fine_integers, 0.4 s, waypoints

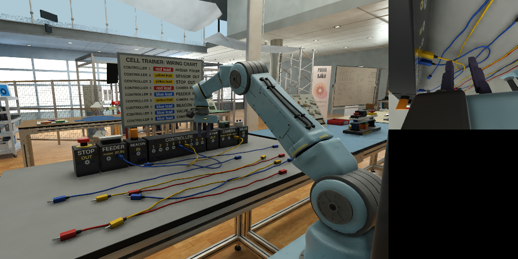R 669 -61 106, -9 13 -99, -81 -59 0, 27. Base. Camera -112 507 293, 81 -56 -17, -57 -82 -1
66871,-6062,10603,-27281,13951,2139,2674,0,0,0

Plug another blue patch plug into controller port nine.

67531,4524,9909,-22647,17482,4602,2674,-1,-2,0
